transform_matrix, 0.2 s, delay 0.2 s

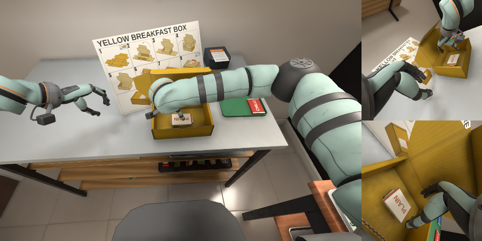R 489 -35 953, 1 -34 -94, 100 2 0, 71, tips 13 -3 105, 17 81 106, 3 81 106. L 438 218 1038, 6 -28 -96, -81 55 -22, 28, tips 13 -19 105, 18 -60 105, 3 -60 105. Base. Camera 112 -4 1404, 58 -4 -81, -7 -100 1
right matrix: -0.018 1.000 0.009 0.489 0.940 0.020 -0.342 -0.035 -0.342 0.002 -0.940 0.953; gripper: 0.071; thumb: 0.013 -0.003 0.105; index: 0.017 0.081 0.106; middle: 0.003 0.081 0.106
left matrix: -0.588 -0.807 0.064 0.438 -0.786 0.550 -0.281 0.218 0.191 -0.216 -0.958 1.038; gripper: 0.028; thumb: 0.013 -0.019 0.105; index: 0.018 -0.060 0.105; middle: 0.003 -0.060 0.105
base: 0.000 0.000 0.000

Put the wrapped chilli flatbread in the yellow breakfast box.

right matrix: -0.193 0.980 0.053 0.460 0.917 0.199 -0.346 -0.061 -0.350 -0.019 -0.937 1.007; index: 0.017 0.080 0.106
left matrix: -0.588 -0.807 0.065 0.438 -0.787 0.551 -0.280 0.218 0.190 -0.215 -0.958 1.038; gripper: 0.027; thumb: 0.012 -0.020 0.104; middle: 0.003 -0.060 0.106
